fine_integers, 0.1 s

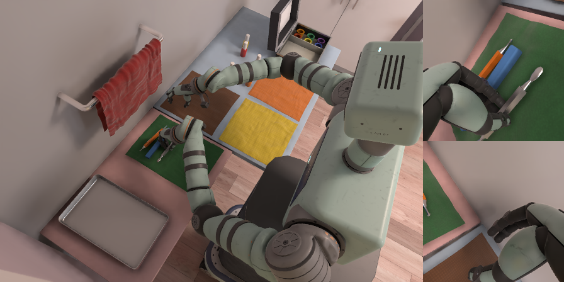R 588 -177 63, 13 5 -99, 95 28 14, 46, tips 12 10 105, 18 68 105, 4 69 105. L 530 -16 14, -6 15 -99, -99 8 7, 6, tips 11 -27 105, 18 -46 105, 4 -45 105. Base. Camera 219 419 969, 16 -49 -86, -87 -48 11
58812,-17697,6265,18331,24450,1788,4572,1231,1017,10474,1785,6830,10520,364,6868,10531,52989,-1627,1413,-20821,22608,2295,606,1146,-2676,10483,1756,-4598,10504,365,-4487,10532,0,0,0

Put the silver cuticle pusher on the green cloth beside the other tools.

58854,-17697,6239,18333,24455,1789,4575,1258,1055,10466,1790,6837,10518,359,6846,10527,52995,-1595,1330,-20823,22622,2300,0,1339,-3576,10281,1701,-4220,10395,384,-4238,10399,5,-3,0
